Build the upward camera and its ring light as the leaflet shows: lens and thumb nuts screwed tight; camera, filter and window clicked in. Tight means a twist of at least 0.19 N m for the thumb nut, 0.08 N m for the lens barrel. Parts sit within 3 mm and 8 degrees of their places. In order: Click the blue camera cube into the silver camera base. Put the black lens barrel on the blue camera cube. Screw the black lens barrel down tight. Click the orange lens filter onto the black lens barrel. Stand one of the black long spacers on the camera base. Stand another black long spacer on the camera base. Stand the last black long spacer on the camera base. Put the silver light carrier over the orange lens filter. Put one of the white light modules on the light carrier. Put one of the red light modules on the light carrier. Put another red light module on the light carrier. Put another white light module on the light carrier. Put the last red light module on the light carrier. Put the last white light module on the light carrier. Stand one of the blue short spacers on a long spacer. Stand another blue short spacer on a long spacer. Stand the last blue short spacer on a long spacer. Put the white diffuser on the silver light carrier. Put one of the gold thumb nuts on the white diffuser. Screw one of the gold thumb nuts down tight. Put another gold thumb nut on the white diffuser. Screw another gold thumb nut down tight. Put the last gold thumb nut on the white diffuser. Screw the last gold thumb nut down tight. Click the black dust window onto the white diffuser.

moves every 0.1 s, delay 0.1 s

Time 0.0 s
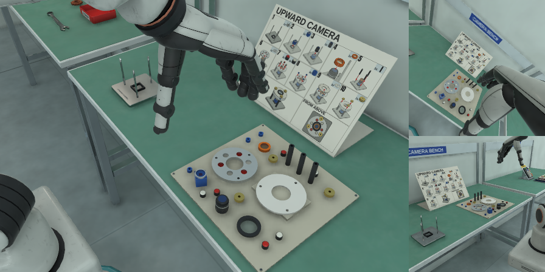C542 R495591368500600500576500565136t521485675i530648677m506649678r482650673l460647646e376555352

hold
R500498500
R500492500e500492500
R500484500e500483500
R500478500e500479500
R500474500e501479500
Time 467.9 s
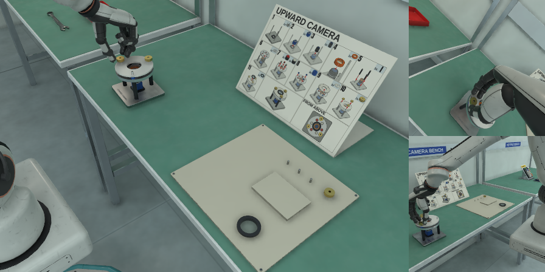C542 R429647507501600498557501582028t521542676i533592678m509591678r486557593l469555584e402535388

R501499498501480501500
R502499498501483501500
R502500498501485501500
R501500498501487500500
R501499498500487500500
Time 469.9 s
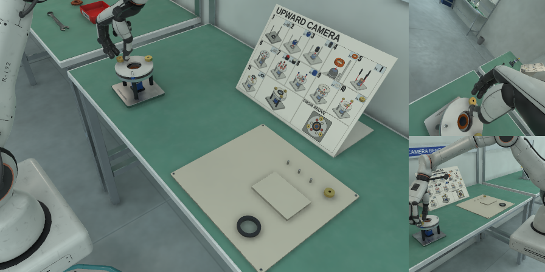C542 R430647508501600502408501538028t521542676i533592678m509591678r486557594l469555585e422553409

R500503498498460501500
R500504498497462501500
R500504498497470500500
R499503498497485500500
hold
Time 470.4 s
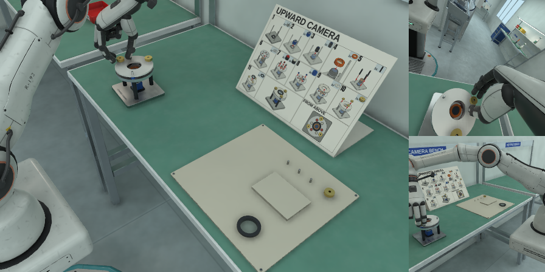C542 R430649508500600501402500480028t521542676i533592678m509591678r486557594l469555585e425573423

hold
hold
hold
Ri500498500m500499500
Rt500503500i500495500m500496500
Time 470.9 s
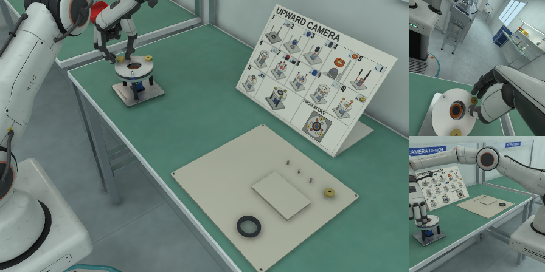C542 R430649508500600500402500480028t521542676i533591678m509591678r486557594l469555585e425574424

R501499498i500495500
Rt500503501i500494500m500496501
Rt500503501i500494500m500496501
Rt500504500i500494500m500495500
Rt500502499i500498499m500498499
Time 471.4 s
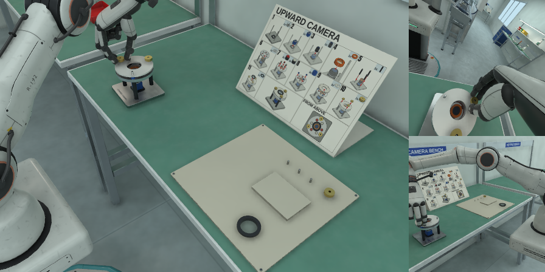C542 R430649508500600500402500480018t522545677i534584679m509586679r486557594l469555585e425574424

Rt500507498i499497498m500497498r500500498l501500498
Rt501512497i499495498m500495497r500500496l501501496
Rt501513496i499494498m499494497r500500496
Rt501513496i499493498m499493497r500500496l501501496
Rt501509497i499495498m500495498r500501496l501501497
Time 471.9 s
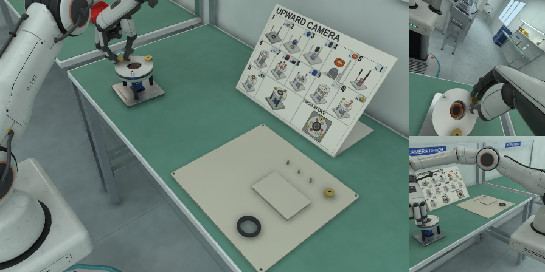C542 R430649508500600499402500480016t522547676i534584678m508585678r486557589l470556580e425574424

Rt500508498r500501496l501501497
R499498499500511500500r500501496l500501497
R500498499500526499500i499495499r500501496l500501497
R500498499501535499500t501510498r500501496l500501497
R500498498502539500500t501511497i499494498m499494498r500501497l500501497
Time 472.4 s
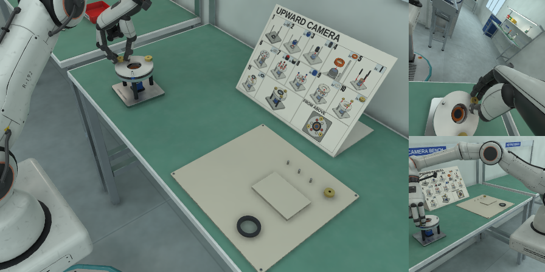C542 R430649508501600498401501513016t521547677i534583678m509585678r486559582l469558575e424563417

R501498498503541500500t502513497i499493498r500501497
R500497498503542500500r499502498
R500497498502542499500m500494498
R500498498502542499500i498494498
R499497499502540499500r500501499
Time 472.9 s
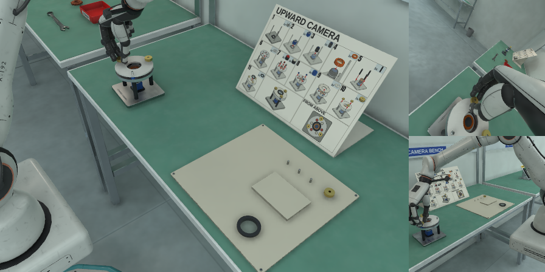C542 R429649507500600498439502579015t521547677i534583678m509585678r485560580l469559573e418544399

R499497499502536499500
R499497499502531499500
R499497499502526498500
R499498499501522498500
R499497499501519498500
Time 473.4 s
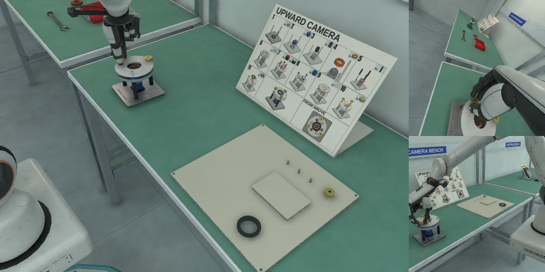C542 R429650507499600499491501600015t521547677i534583678m509585678r486561579l469559573e410536389

R500497499501517499500
R500498499501515499500
R500498499500513499500
R500497499500512499500
R500497499500512499500
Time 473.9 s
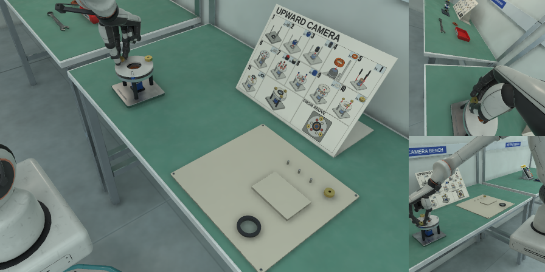C542 R429649507499600499520501598015t521547677i534583678m509585678r486561579l469559573e407535387

R500497499500513499500
R500497499500514499500
R500497499500514499500
R500497499500516499500
R501497499500520499500
